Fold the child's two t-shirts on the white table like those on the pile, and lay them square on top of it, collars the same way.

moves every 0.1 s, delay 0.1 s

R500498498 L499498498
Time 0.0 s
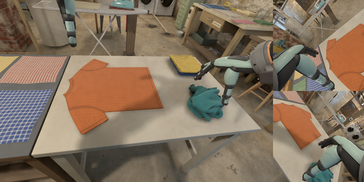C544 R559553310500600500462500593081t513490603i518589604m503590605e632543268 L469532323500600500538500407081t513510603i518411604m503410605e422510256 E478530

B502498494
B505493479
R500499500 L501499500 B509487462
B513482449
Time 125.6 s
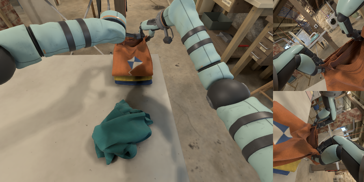C551 R515574382498591541409481538001t516534604i518549605m504546605e565566296 L483574381498591541522540411000t509471605i518460605m501458606e434537290 E497535

hold
hold
R501498498
hold
hold
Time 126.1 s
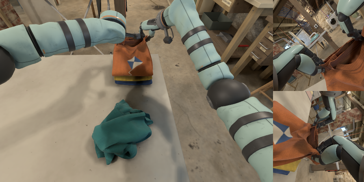C551 R515574382498591541409481538001t516534604i518549605m504546605e565566296 L483574380498591541522540411000t509471605i518460605m501458606e434537290 E497535

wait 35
R500502501499500500500 L500502501499500500500
R500506504 L500506504
R500508505499501500500 L500508505499500500500
R500508504499501500500 L500509505499500500500
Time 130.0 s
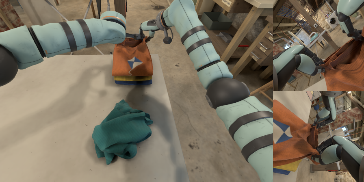C551 R515576384498592540409481538001t516534604i518549605m504546605e563565296 L483576382498592540522539411000t509471605i518460605m501458606e436539291 E497535

R500509504499501500500 L500509505499500500500
R500510504498501500500 L501510505498500500500
R500511504 L500511504
R500511504499500500500 L500512504499500500500
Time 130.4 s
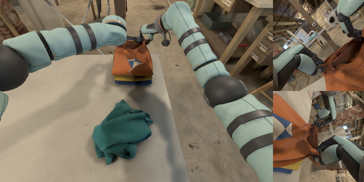C551 R515581386498593537410482540001t516534604i518549605m504546605e561564297 L484581385498593537522537410000t509471605i518460605m501458606e439542292 E497535

R501512503498500500500 L499512504498500500500
R500512502498501500500 L500512503497500499500
R500511501498501500500 L500512502
R500511501497501500500 L500512501498500500500
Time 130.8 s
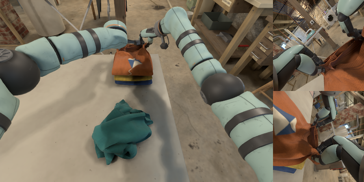C551 R515588389499594534410484541001t516534604i518549605m504546605e557561297 L484588387499594534522533408000t509471605i518460605m501458606e443546292 E497535

R500510501 L500511501497500500500
R500510499498500500500 L500510501498500500500
R501507497498500500500 L500510500498500500500
R501503495 L500509499
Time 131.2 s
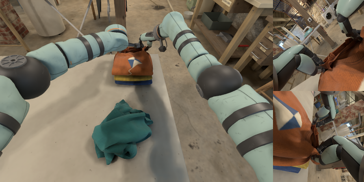C551 R515593391498595531411485542001t516534604i518549605m504546605e551551298 L484593389498595531522530407000t509471605i518460605m501458606e447549292 E497535

L500505498499500500500
L499503498
hold
hold
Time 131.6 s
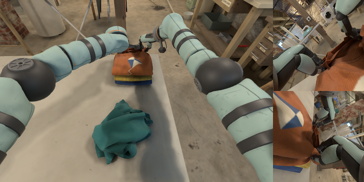C551 R515594391498595531411485542001t516534604i518549605m504546605e551551298 L484595389498595530522529407000t510471605i518460605m501458606e448550292 E497535

R500499496
hold
hold
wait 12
R501499496e505510500 L499502499
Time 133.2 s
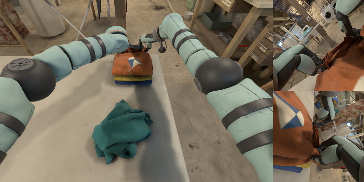C551 R515594391498595531411485542001t516534604i518549605m504546605e551551298 L484595389498595530522529407000t510471605i518460605m501458606e448550292 E497535

R502499495t499513494i499492496m500497498e509517500 L499501500499500500500t505481493i498509496m503506497
R504499495t498500499i499501499m500505500 L499501500498500500500t504494498i500493501m501496499
R504498496t497487500i500509500m500512500 L499500500t503506499i501484501m501485499
R503498496501501500500t498484501i500511501m500513501 L498499500499499500500t503510500i502482500m501486500
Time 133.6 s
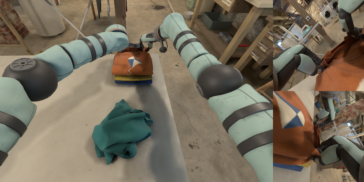C551 R516594390498595530411485542008t514531604i518552605m504551605e554556298 L484595390498596528522528406005t511471604i517453606m503452606e449550292 E497535

R502498495t498485501i500510501m500510501 L498498500499499499500t502513500i501484499m501485499
R503498495t499493500i500505500 L499497499t502512500i500492499m501492499
R503497495t500498500i500501500m500501500 L500497499499500500500t502511501i500498500m500497500
R503497495501500500500 L499497499
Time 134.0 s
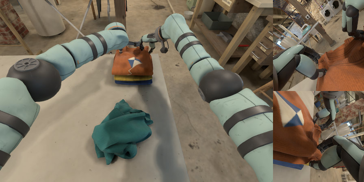C551 R517593390499595531411485543030t512518604i518561605m504561606e557560297 L483594391499597526523526406030t513481604i518439605m504439605e452550292 E497535

R504498496 L499497499499500500500t500502500i499500500
Lt500491499i499503499m500502499
R500498496 Lt500484497i500507498m500504498
Lt501480495i500510498m500505498
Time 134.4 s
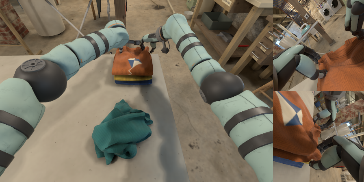C551 R518593390499595532411484543030t513518605i518561605m504561605e558561297 L483594391499597525523525406022t513476603i517443604m504441605e454550291 E497535

Lt501486496
Lt500496499i500503500m500502500
Lt500503502i500499501
Lt499505503i500498501m500500501
R500498494 Lt499505503i500498501
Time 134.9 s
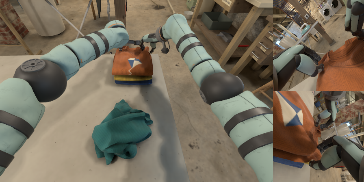C551 R518593389499595532411484543030t513518605i518561605m504561605e558561297 L483594391499597525523525406008t514467601i518448604m504445604e454550291 E497535

hold
Lt500503501m500501501
hold
Lm500501500
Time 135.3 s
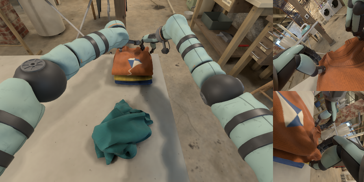C551 R518593389499595532411484543030t513518605i518561605m504561605e559563297 L483594391499597525523525406013t513471604i518446605m504445605e454550291 E497535

hold
R501498497
R506498497 L498499502503500500500t500502500i500499500
R511498496501500500500 L497499508506500500500
R513499496 L497499508508500501500
R513498496501500501500 L498498505509500501500
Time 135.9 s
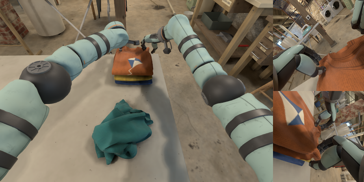C551 R521593389499595533411484543030t513518605i518561605m504561605e562565296 L483594395499595531523530407015t513473604i518446605m504446605e459552291 E497535

R510493496501502501500 L497494501507501501500
R506488496501503501500 L496489497t500505501i500498501m500498501
R505482496500504501500 L494483495502502500500t500509501i500495501m500495501
R505478496500505502500 L493478494502502500500t500507500m500495500e481486503
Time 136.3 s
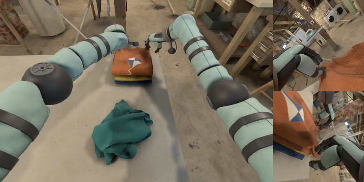C551 R525590388498594534413482545030t513518605i518561605m504561605e566567296 L482591397498592538521538410019t513476604i518444605m504445605e454550291 E497535

R504478495499506502500 L493478494501502501500t500504500i500497500
R505481494498508502500 L494481494499503501500
R505483492497509503500 L494483493497503501500
R505484491497510503500 L493484491496503501500
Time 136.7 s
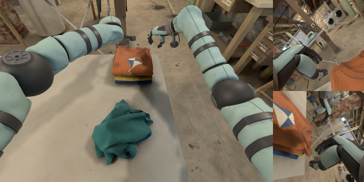C551 R528582387499595532419481555030t513518605i518561605m504561605e569567296 L479583396498592538517538409028t513481604i518441605m504440605e446544292 E497535

R506485490497511503500 L494485488496504501500
R506485488496511503500 L494485487496504501500
R505486487496510503500 L493486486496503501500
R506487486497509502500 L494487484496503500500
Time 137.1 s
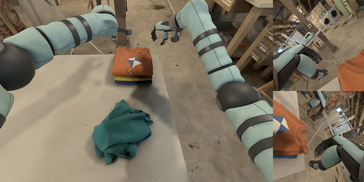C551 R530576383499596526430481569030t513518605i518561605m504561605e573569295 L477577391498594533512533406028t513481604i518440605m504440605e438539291 E497535

R506488486497509502500 L495489484496503500500
R505490486497509503500 L494490484496503501500
R505491486497508502500 L494490484496503501500
R504491486497507502500 L495491485497502500500
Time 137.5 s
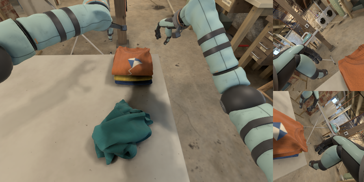C551 R533572377499597522441481578030t513518605i518561605m504561605e577571293 L474573385498596528507528404028t513481604i518440605m504440605e430535289 E497535

R502494490498505501500 L497494490498501500500
hold
hold
hold
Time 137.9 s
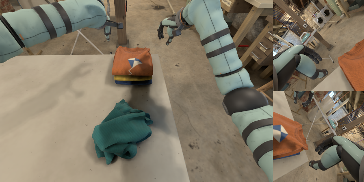C551 R534570374499598520446483582030t513518605i518561605m504561605e577571293 L473571382499597525506525403028t513481604i518440605m504440605e428534289 E497535

hold
hold
hold
R500498500 L499498497e503498501
hold
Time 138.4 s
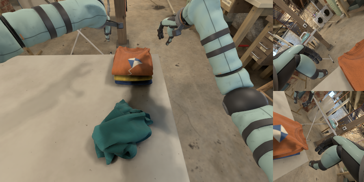C551 R534570374499598520446483582030t513518605i518561605m504561605e577571293 L473571382499597525506525403028t513481604i518440605m504440605e428533289 E497535

R499498499 L500498498
hold
hold
R503496490499497500500t500496500i500504500m500504500 L494496488499504500500t500504500i500496500m500496500
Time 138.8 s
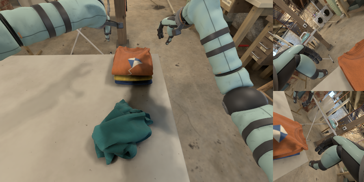C551 R534570374499598520446483582030t513518605i518561605m504561605e577571293 L473571382499597525506525403028t513481604i518440605m504440605e428533289 E497535

R505493481498495501500t500495500i500505500m500505500 L489494476498509501500t500506500i500494500m500494500
R505491476498494501500 L487493471497511501500
R505491475498494500500e507505496 L487493469496511501500t500503500
R506493474497493500500 L487493469496512501500
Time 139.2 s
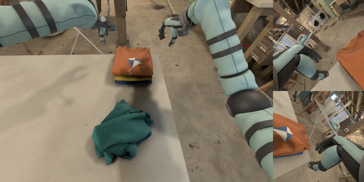C551 R536568367497598518440484578039t512514605i518565605m504565606e582573291 L469569372500597522493522403039t513486604i518435606m504435605e414530283 E497535

R506494473496493500500 L487494468496512501500
R506495472496493500500 L487494467496513500500
R505495471496492500500 L487494466496514500500
R505495470496491500500 L487495465495514501500
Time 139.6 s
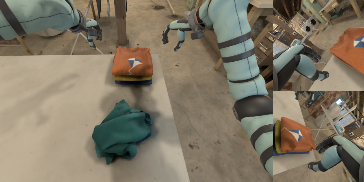C551 R538566355495599513432487572040t512513605i518565605m504566606e588574289 L464567358503598517475517405040t513487604i518434605m504434605e401529275 E497535

R505496469496491500500 L488495464495514501500
R505497469496492501500 L490496464495515501500
R505498468496491501500e514503493 L492497465495516501500
R504499468497489500500e512503493 L493498466496516502500e485498483
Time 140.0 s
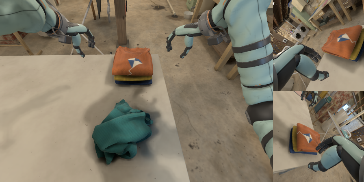C551 R540565342494600507423490563040t512513605i518565605m504566606e596575286 L459566343504599510454511412040t513487604i518434605m504434605e392528266 E497535

R503499468498488499500e513501492 L494499466497515502500
R502501467498487498500e512500492 L495499466497516501500
R500503466498487498500e511502492 L495500466498516501500
R498505467498487498500e509504492 L496500467498515501500
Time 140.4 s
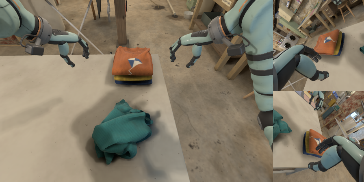C551 R541566328495600504413494548040t512513605i518565605m504566606e602576282 L456566329504600506435507425040t513487604i518434605m504434605e385528257 E497535

R497506468499486498500 L496501468498515502500
R496507469499487498500 L497501470498515502500
R495508469498487499500 L498502471498515501500
R495509470498488499500e503508494 L499503472498514501500
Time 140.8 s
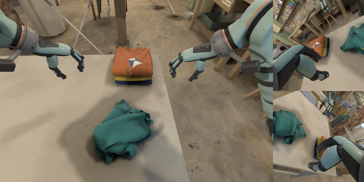C551 R540570314497600502405497530040t512513605i518565605m504566606e606578278 L455567316502600503420504441040t513487604i518434605m504434605e381528250 E497535

R495510471499489498500e501509495 L499503473498513501500
R494510473499489498500 L500503475499513501500
R494509474499489499500 L501503477499512501500
R494509475499490499500 L502504479498511502500
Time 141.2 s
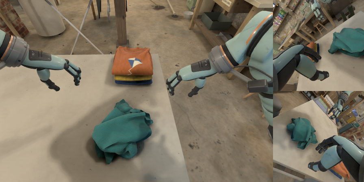C551 R537574302499600500401499514040t512513605i518565605m504566606e607581276 L455569304501600502409502458040t513487604i518434605m504434605e379528245 E497535

R495509479499492499500 L502503482499510501500
R497505487499495500500 L501501489499506500500
hold
hold
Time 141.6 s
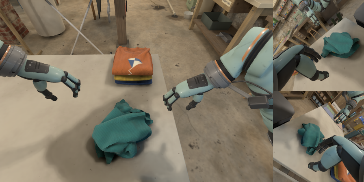C551 R536578295500600500400500504040t512513605i518565605m504566606e607582274 L455571298500600500405500469040t513487604i518434605m504434605e378528244 E497535

hold
hold
hold
R501499500 L501499500
hold
